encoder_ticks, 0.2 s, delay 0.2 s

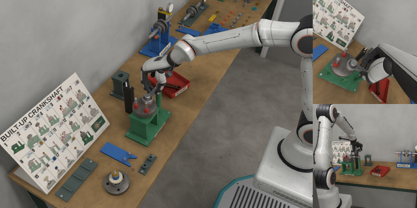R joints -1 16 104 -10 26 0, 712 32 194, 0 3 -100, 100 -4 0, 13, tips 22 47 176, 34 82 178, 9 81 178, -15 61 79, -31 59 72. Torso joints 485. Base. Camera 234 864 1111, 33 -60 -73, -87 -49 0
2031,2229,3228,1939,2349,2046,13,22,47,176,34,82,178,9,81,178,-15,61,79,-31,59,72,485,0,0,2048

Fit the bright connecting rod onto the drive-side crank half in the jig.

2032,2235,3233,1943,2337,2049,0,23,56,174,33,77,177,9,76,177,-15,61,79,-30,59,73,485,0,0,2048
